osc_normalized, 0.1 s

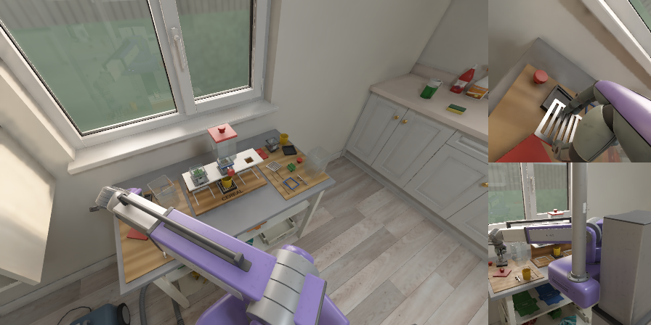R 713 246 93, -8 -4 -100, 94 -35 -6, 49, tips 15 16 122, 23 75 123, 6 84 123, -8 28 64, -17 31 57. Base. Camera 23 125 874, 58 -41 -71, -58 -82 0

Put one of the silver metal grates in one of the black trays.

[0.104, -0.046, -0.026, 0.000, 0.000, 0.000, 0.26, 0.000, 0.000, 0.000, 0.000, 0.000, 0.000, 0.000, 0.000, 0.000, 0.000, 0.000, 0.000, 0.000, 0.000, 0.000, 0.000, 0.000, 0.000]
